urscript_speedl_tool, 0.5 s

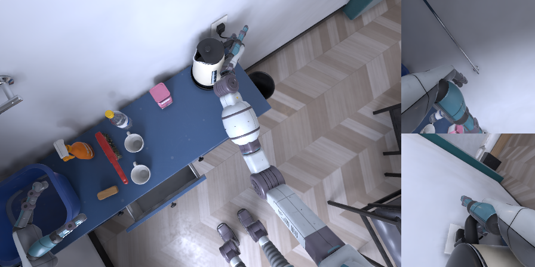R 100 884 580, -48 -2 87, 84 27 47, 0, tips 85 117 97, 29 46 83, 7 55 81. L -372 577 -101, 55 6 83, 84 -3 -55, 119, tips 21 13 152, 30 -130 154, 6 -130 154. Camera 1855, 0 99 14, 100 0 0

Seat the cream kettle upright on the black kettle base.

speedl(in_tool([-0.021, 0.005, -0.003, 0.01, 0.00, 0.01]), a=5) # right
rq_move(255) # right
set_thumb([0.000, 0.000, 0.000]) # right
set_index([0.000, 0.000, 0.000]) # right
set_middle([0.000, 0.000, 0.000]) # right
speedl(in_tool([0.000, 0.000, 0.000, 0.00, 0.00, 0.00]), a=5) # left
rq_move(0) # left
set_thumb([0.000, 0.000, 0.000]) # left
set_index([0.000, 0.000, 0.000]) # left
set_middle([0.000, 0.000, 0.000]) # left
